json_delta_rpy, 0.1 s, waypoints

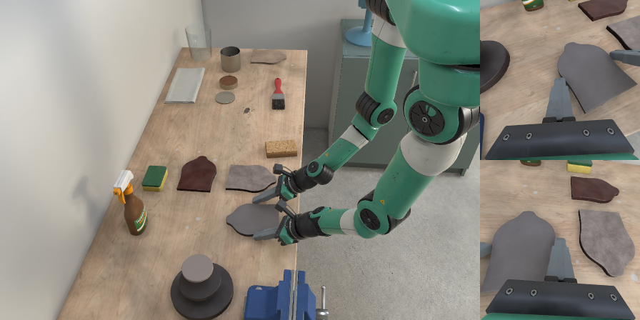R 321 -160 898, 77 -10 -63, -11 -99 1, 0. L 313 -19 896, 73 -26 -63, -35 -94 -1, 0. Base. Camera 268 766 1954, 8 -72 -69, -100 -5 -5

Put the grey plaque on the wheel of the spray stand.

{"right": {"position": {"x": 0.0, "y": 0.0, "z": 30.0}, "rotation": {"roll": 0.4, "pitch": -0.1, "yaw": 0.4}}, "left": {"position": {"x": 0.6, "y": -10.0, "z": 40.0}, "rotation": {"roll": -0.4, "pitch": 0.0, "yaw": -0.5}}, "base": {"forward": -0.2, "left": 0.4, "turn_left": -0.1}}
